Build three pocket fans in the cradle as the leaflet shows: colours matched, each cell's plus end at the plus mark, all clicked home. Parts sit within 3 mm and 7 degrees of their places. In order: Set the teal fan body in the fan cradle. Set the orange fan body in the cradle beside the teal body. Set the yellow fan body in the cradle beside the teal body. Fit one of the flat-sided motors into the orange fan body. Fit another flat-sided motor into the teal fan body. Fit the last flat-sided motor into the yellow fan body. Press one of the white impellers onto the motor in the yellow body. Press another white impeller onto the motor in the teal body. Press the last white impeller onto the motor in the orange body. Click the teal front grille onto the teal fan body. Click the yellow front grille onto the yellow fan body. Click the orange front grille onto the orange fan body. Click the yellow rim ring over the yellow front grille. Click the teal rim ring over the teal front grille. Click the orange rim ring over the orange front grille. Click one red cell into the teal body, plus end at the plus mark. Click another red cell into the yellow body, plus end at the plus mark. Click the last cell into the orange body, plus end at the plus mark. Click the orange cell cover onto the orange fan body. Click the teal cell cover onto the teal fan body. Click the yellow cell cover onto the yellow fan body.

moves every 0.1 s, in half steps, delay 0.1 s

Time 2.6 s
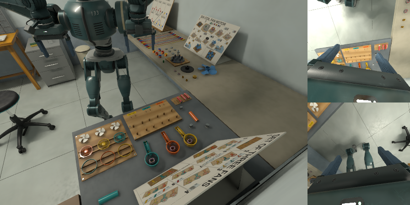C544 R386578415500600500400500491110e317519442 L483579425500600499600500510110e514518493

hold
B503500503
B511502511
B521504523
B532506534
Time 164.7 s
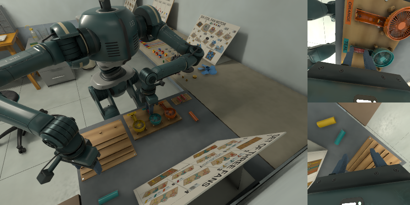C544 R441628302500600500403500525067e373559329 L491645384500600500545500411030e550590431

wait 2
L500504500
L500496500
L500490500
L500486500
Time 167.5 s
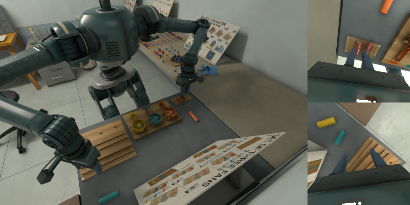C544 R441628302500600500403500525067e373559329 L543643416500600500413500452021e569572485

L500502500
hold
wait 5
L498508501500498500500
L497518499500496500500
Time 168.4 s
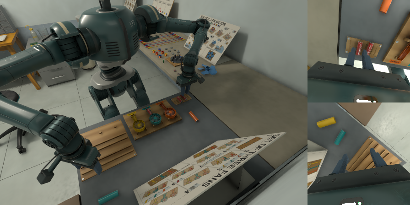C544 R441628302500600500403500525067e373559329 L543644416500600500411500454021e569572485

L497524499500496500500e501500491
L498522501e500502494
L502516499
L502512499
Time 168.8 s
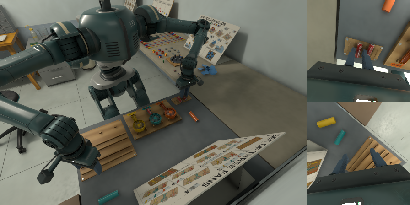C544 R441628302500600500403500525067e373559329 L542649416500600500412500452021e569574484

L500506500
hold
hold
hold
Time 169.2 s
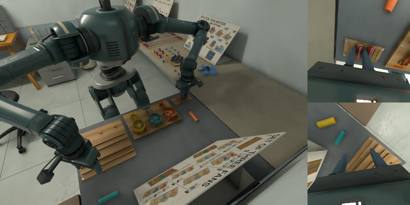C544 R441628302500600500403500525067e373559329 L543650416500600500412500452021e569574484

L500502500500500500479
hold
L500500500
hold
L500490500
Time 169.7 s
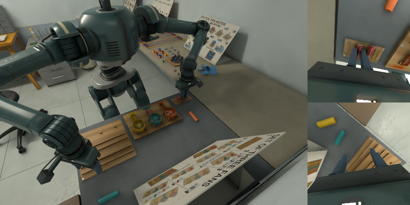C544 R441628302500600500403500525067e373559329 L543650416500600500412500452013e569574484

L500472500
L497454499500508500500
L495440497500524500500
L480438490502544499500
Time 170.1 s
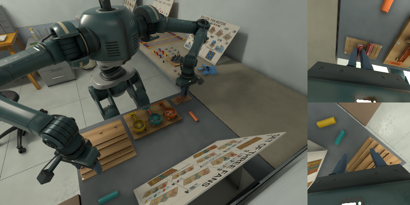C544 R441628302500600500403500525067e373559329 L542642416500600500410500456012e569571485

L461446477502562499500
L442462466500572500500e506482441
L434478461500576500500
L432490459500576500500
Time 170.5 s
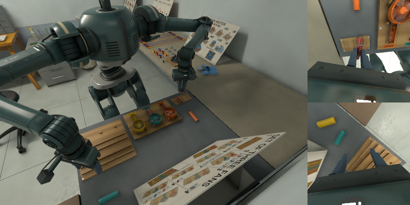C544 R441628302500600500403500525067e373559329 L535633411500600500400500495012e570568477

L429496458501574502500
L429498458499574503500
L430500460498574501500
L430500460498574501500
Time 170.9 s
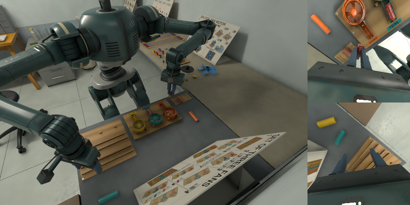C544 R441628302500600500403500525067e373559329 L517631401500600500418500557012e567568454

L429500458500576500500e470496417
L429500458500576500500e465496419
L429500458498574501500e457496422
L430500460498574501500
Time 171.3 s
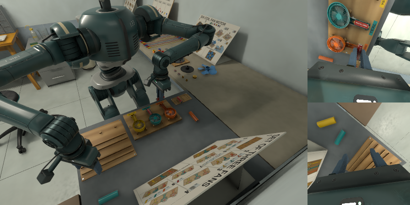C544 R441628302500600500403500525067e373559329 L504631393500600501455500590012e561568440

L432500459498576501500
L430502460500576500500
L429504458500574500500
L432512459499574503500
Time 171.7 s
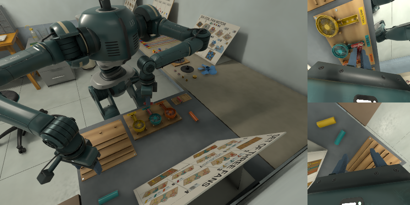C544 R441628302500600500403500525067e373559329 L488631384501600500511500599012e551567424

L435524463499576503500
L448534469498576501500
L463542478498574501500
L479540488498566501500
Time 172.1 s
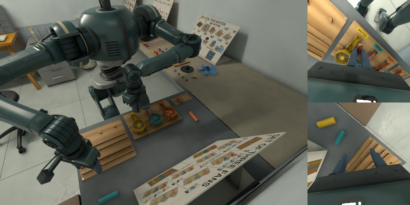C544 R441628302500600500403500525067e373559329 L475636375500600500563500577012e539570413

L492528494498552501500
L497518499500534500500
L500510500500516500500
hold
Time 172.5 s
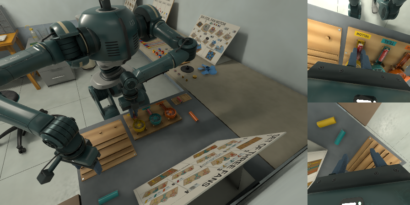C544 R441628302500600500403500525067e373559329 L472643374500600500588500547012e535573411

hold
hold
hold
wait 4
L500502500508502504500
